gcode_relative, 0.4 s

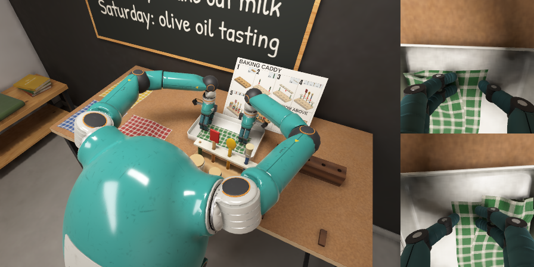R 567 -96 22, -2 0 -100, -100 -4 2, 25, tips 0 -21 146, 12 21 146, -12 21 146. L 556 101 21, -5 0 -100, 100 3 -5, 34, tips 0 27 145, 12 -25 146, -12 -24 146. Base. Camera -202 -295 828, 61 35 -71, 50 -87 0

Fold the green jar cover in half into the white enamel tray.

T1 G91 G1 X0.3 Y0.0 Z-0.7 A0.0 B0.0 C0.0 S15.4
T1 M100 (thumb) 0.0 5.7 -0.6
T1 M100 (index) 0.0 -5.7 -0.2
T1 M100 (middle) 0.0 -4.1 0.1
T2 G91 G1 X0.4 Y0.2 Z-0.8 A0.0 B0.0 C0.0 S0.0
T2 M100 (thumb) 0.0 -30.8 -10.9
T2 M100 (index) 0.0 22.0 -7.2
T2 M100 (middle) 0.0 21.5 -7.1
